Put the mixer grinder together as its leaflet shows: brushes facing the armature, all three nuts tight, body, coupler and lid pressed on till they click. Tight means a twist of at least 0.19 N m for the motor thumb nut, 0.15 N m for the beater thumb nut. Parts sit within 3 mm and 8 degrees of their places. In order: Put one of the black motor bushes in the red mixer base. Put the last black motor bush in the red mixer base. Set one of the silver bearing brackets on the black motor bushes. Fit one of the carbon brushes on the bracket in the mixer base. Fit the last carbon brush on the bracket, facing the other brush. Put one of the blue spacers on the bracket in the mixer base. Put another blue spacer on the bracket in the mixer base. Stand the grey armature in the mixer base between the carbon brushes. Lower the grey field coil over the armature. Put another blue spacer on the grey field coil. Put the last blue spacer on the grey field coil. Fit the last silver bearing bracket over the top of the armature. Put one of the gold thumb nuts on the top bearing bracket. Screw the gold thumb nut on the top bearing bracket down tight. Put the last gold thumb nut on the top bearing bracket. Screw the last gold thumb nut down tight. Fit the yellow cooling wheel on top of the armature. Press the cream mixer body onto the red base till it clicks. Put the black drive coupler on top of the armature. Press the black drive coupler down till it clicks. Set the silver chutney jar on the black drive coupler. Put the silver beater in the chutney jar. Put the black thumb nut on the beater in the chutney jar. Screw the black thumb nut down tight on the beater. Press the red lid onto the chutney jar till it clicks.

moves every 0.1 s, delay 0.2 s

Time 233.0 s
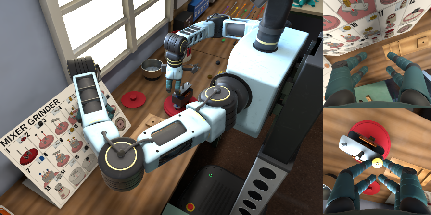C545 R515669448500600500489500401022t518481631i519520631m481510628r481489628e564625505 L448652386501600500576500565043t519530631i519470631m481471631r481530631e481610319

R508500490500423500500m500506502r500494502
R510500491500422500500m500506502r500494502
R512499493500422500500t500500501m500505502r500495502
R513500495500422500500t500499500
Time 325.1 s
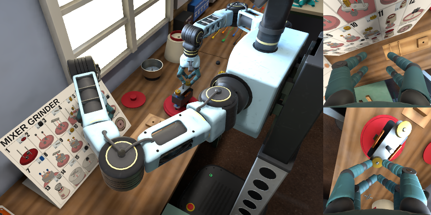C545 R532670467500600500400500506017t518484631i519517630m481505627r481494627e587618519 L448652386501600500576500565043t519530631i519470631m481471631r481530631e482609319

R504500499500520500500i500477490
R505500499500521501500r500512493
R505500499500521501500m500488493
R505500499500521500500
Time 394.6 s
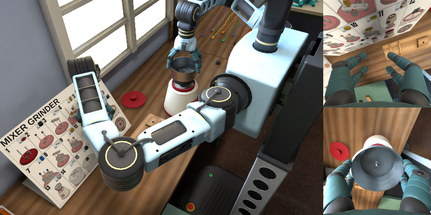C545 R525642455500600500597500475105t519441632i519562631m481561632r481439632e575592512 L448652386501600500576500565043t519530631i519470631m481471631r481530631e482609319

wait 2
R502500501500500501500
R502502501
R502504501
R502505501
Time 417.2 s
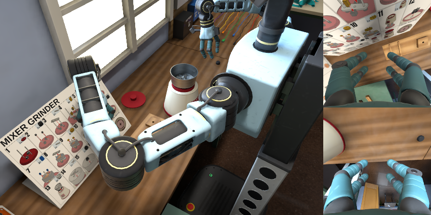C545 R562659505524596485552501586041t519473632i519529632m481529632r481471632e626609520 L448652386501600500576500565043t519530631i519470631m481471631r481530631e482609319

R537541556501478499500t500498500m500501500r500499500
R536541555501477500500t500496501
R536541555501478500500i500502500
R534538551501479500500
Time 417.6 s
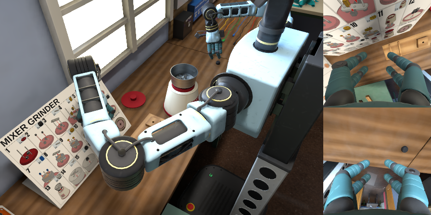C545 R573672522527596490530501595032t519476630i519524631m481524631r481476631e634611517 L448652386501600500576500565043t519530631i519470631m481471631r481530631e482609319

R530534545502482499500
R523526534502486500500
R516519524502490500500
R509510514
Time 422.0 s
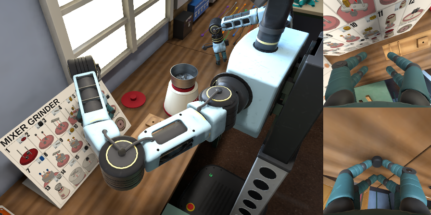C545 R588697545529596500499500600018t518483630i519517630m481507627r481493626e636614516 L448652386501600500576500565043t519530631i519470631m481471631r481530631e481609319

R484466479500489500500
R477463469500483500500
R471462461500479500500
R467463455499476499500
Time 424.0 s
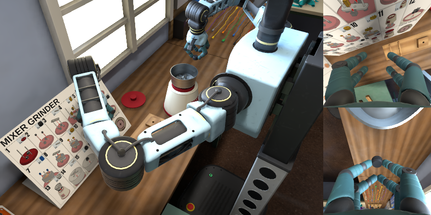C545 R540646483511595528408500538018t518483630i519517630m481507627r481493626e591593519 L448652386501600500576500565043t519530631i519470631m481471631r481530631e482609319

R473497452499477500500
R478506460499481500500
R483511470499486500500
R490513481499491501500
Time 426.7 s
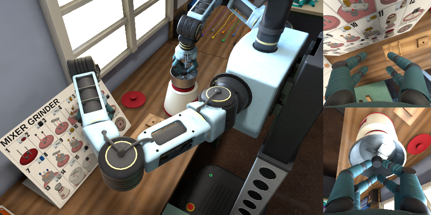C545 R525648459500596529400500499018t518482630i519517630m481507627r481493626e567587506 L448652386501600500576500565043t519530631i519470631m481471631r481530631e482609319

R501507501
R502506500
R502505500
R502504500
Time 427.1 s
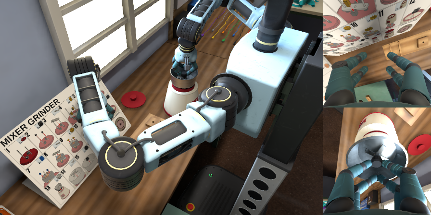C545 R525650459500596529400500499018t518482631i519517630m481507627r481493626e567588506 L448652386501600500576500565043t519530631i519470631m481471631r481530631e482609319

hold
hold
hold
R502500500500504500500
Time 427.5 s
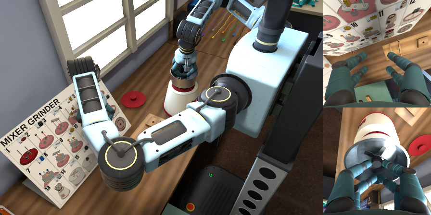C545 R525652459500596529400500499018t518482631i519517630m481507627r481493626e567589506 L448652386501600500576500565043t519530631i519470631m481471631r481530631e482609319

R503499500500510500500i500487495m500498499r500502500
R505499500500527500500m500499499r500501500
R507500499500544500500t500508497m500499500e495497495
R508500498500558500500
R508500497500564500500m500499500
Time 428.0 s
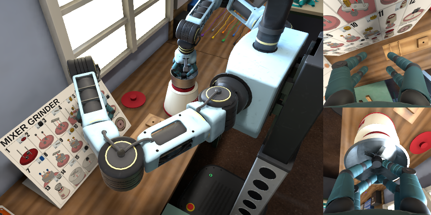C545 R525652459503596529400500509018t518482631i519517630m481507627r481493627e566589506 L448652386501600500576500565043t519530631i519470631m481471631r481530631e482609319

R507499496500566500500
R506500495500566500500
R505500494500566500500e506500505
R504500493500566500500
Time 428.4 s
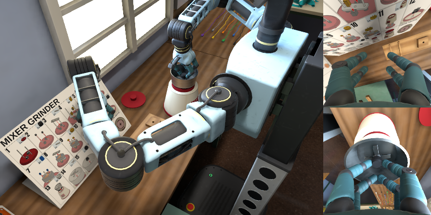C545 R528652458520596521426500568018t518482630i519517630m481507627r481493627e565589505 L448652386501600500576500565043t519530631i519470631m481471631r481530631e482609319

R503499492500566500500
R501499492500567500500
R500499493500567500500e518497511
R499500493500567500500e520495511
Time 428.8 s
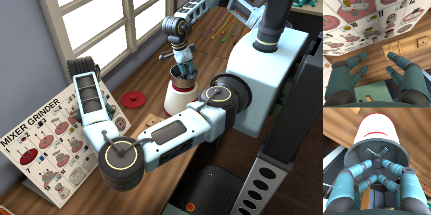C545 R529652455529596503490500599018t518482630i519517630m481507627r481493627e568589507 L448652386501600500576500565043t519530631i519470631m481471631r481530631e482609319

R497499494500566500500e522494511
R496499495500566500500e524493511
R495499496499566500500e525492510
R495500497499567500500e526489508
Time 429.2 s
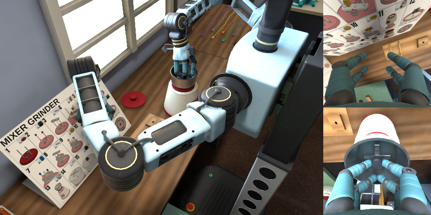C545 R528652452523596483559500581018t518482630i519517630m481507627r481493627e574587510 L448652386501600500576499565043t519530631i519470631m481471631r481530631e482609319

R494499498499567500500t500507498i500488496r500501500
R494499499500567500500
R494499501500566499500
R494500502499566500500
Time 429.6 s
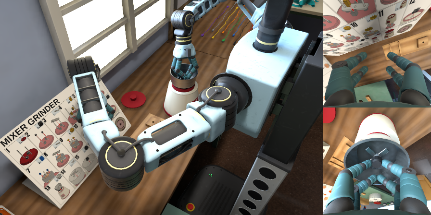C545 R526652451506596472598500521018t518482630i519517630m481507627r481493627e582584513 L448652386501600500576499565043t519530631i519470631m481471631r481530631e482609319

R495499504499566500500e514472490
R495499505499567500500
R496499506500567500500
R497499506500567500500
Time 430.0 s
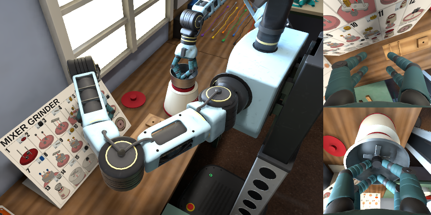C545 R523652451485596475587500451018t518482631i519517630m481507627r481493627e588578512 L448652386501600500576500565043t519530631i519470631m481471631r481530631e482609319

R499499507500567500500
R500500507500563500500t500506499i500491497m500499500e491464464
R501500506500547500500t500502500i500497499m500499500r500501500
Rt500499500i500501500m500501500r500499500
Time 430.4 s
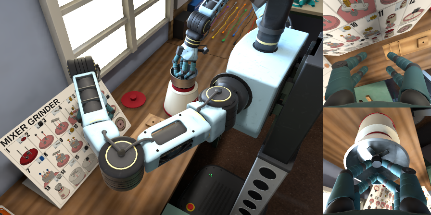C545 R521652454473596491532500405019t518482631i519517631m481507627r481493627e588566504 L448652386501600500576500565043t519530631i519470631m481471631r481530631e481609319

Rt500497499i500503500m500503500r500497500
Rt500496499i500504500m500504500r500496500
hold
R501499500t500500501
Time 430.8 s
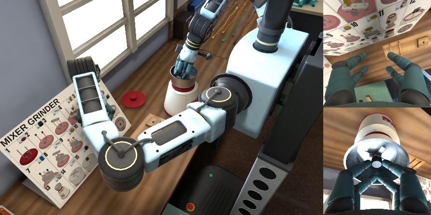C545 R521652455471596502492500400022t518480631i519519631m481508628r481492628e586559497 L448652386501600500576500565043t519530631i519470631m481471631r481530631e481609319

Rm500507502r500493502
Rt500501500m500509502r500491502
Rm500509503r500491503
Rt500499500m500507502r500493502
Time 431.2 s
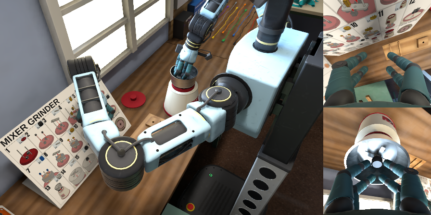C545 R521652455471596503491500400027t518478631i519522631m481512628r481488628e586559497 L448652386501600500576500565043t519530631i519470631m481471631r481530631e482609319

Ri500501500
hold
hold
R502500500500496500500
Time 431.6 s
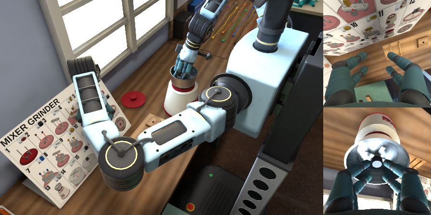C545 R521652455471596503491500400028t518478631i519522631m481521631r481479631e586559497 L448652386501600500576500565043t519530631i519470631m481471631r481530631e482609319

R502500499500489500500
R502500497500470500500
R502500494500450500500
R504501493499435501500
R505502494499428501500
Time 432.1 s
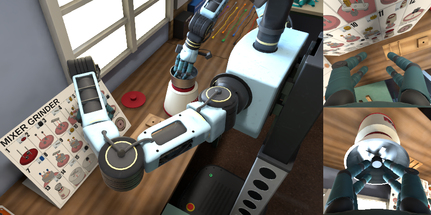C545 R521652455471596499502500400028t518478631i519522631m481522631r481478631e587561499 L448652386501600500576500565043t519530631i519470631m481471631r481530631e482609319

R506502495499425501500
R508501495500424501500e493537520
R509500496499423501500e487532512
R510500497499423501500
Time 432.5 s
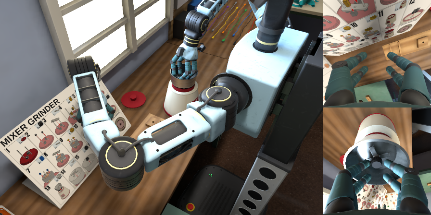C545 R522652452480596480569500427028t518478631i519523631m481522631r481478631e588574510 L448652386501600500576500565043t519530631i519470631m481471631r481530631e482609319

R510499499499423500500
R510500501499424500500
R509500503499424500500
R508500504499424500500e471511490
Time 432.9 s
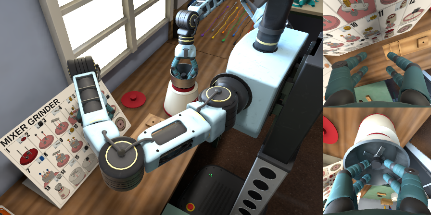C545 R525652451501596471600500503028t518478631i519523631m481522631r481478631e583583513 L448652386501600500576500565043t519530631i519470631m481471631r481530631e482609319

R507500505500424501500e471507487
R506499506500424501500e473505486
R505499507500424500500e475505486
R503500509500424500500e479504487
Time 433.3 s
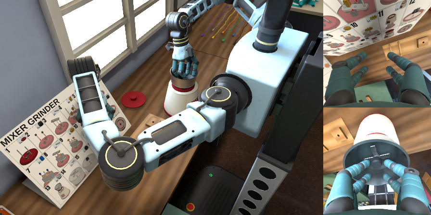C545 R528653452522596481565500576028t518478631i519523631m481522631r481478631e574588511 L448652386501600500576500565043t519530631i519470631m481471631r481530631e482609319

R501500509500424500500e482501487
R500500509500424500500
R498500508500424500500
R496500507500424500500
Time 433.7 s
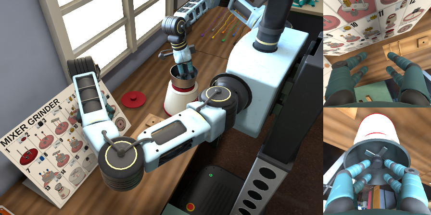C545 R529653455529596503487500599028t518478631i519523631m481522631r481478631e567589507 L448652386501600500576500565043t519530631i519470631m481471631r481530631e482609319

R495499505500424500500
R494499504500424500500e503498502
R493499502500424500500
R493499501500424501500
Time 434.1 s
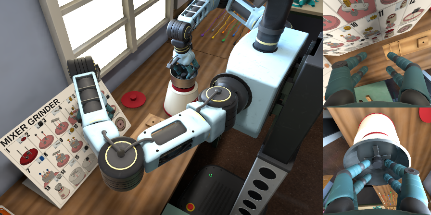C545 R527653458517596523418500557028t518478631i519523631m481522631r481478631e565589505 L448652386501600500576500565043t519530631i519470631m481471631r481530631e482609319

R493500499500424501500
R494500498501428501500
R496500498501447500500
hold
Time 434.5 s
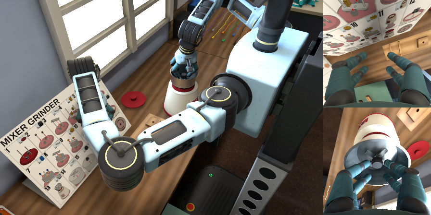C545 R524653459494596527403500478028t518478631i519523631m481522631r481478631e568589508 L448652386501600500576499565043t519530631i519470631m481471631r481530631e482609319

R500499499500488500500
hold
hold
hold
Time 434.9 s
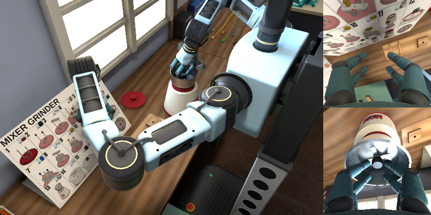C545 R522653458482596523423500437028t518478631i519523631m481522631r481478631e572591510 L448652386501600500576500565043t519530631i519470631m481471631r481530631e482609319

R502500501500504500500t500505500i500496500m500496500r500504500
R503500501500510500500
R504499502500527500500t500505500i500496500m500496500r500504500e491495492
R506499502500544500500t500501500i500496500m500496500r500504500e487494489
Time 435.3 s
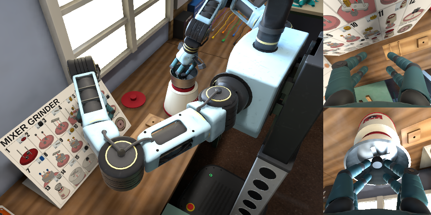C545 R522652458482596522422500437025t518480631i519521631m481520631r481479631e572591511 L448652386501600500576500565043t519530631i519470631m481471631r481530631e482609319

R507499502500557500500t500503499i500496499m500497499r500503499e484494487
R508499501500563500500t501506497i500491497m500493497r500507497e485497488
R509500500500565500500t501509497i500487496m500489496r500511496e487499490
R509500499500566500500e490500492
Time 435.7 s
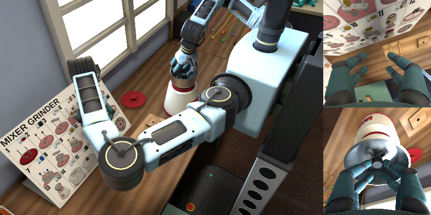C545 R524652459494596528402500479022t518482631i519520631m481516630r481484630e569589508 L448652386501600500576500565043t519530631i519470631m481471631r481530631e482609319

R509499498501566500500t500509498i500487496e493500495
R509499497500566500500t500509497e497501498
R508499496500566500500e500501500
R507499495500566500500t500508497m500499500r500501500
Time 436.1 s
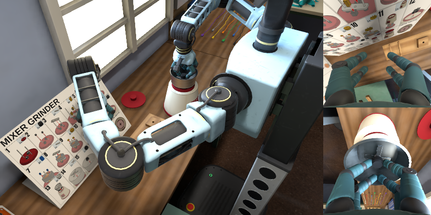C545 R527652458514596525413500549019t519483631i519519631m481507627r481493627e565589505 L448652386501600500576500565043t519530631i519470631m481471631r481530631e482609319

R505499494500566500500
R504499493500566500500
R502499493500566500500t500507498i500488496m500500499r500500499
R501499493500566500500i501489496m500501500r500499500e516496510
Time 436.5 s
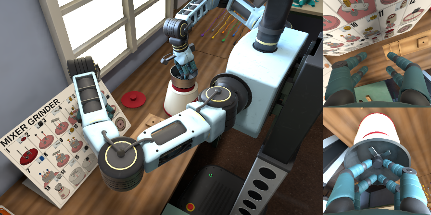C545 R529652456527596509467500594019t519483631i519519631m481507628r481493628e566589506 L448652386501600500576500565043t519530631i519470631m481471631r481530631e482609319

R500499493500566500500i501489496
R499499493500566500500i501488496m500499500r500501500
R497499494500566500500t500509497i501488496
R496499495499566500500i501487495m500498499r500502499
